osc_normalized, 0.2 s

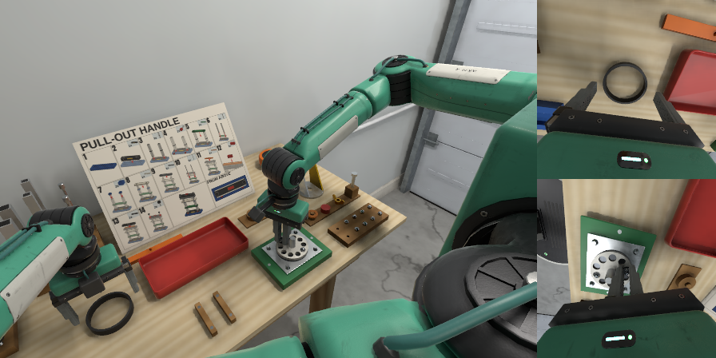R 488 56 52, 2 0 -100, 93 37 2, 11. L 595 445 47, 0 -1 -100, -4 -100 1, 106. Base. Camera 103 403 598, 64 -51 -58, -64 -77 -2

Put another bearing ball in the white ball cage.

[0.002, -0.002, 0.000, 0.000, 0.000, 0.000, 0.62, 0.000, 0.000, 0.000, 0.000, 0.000, 0.000, -0.92, 0.000, 0.000, 0.000]
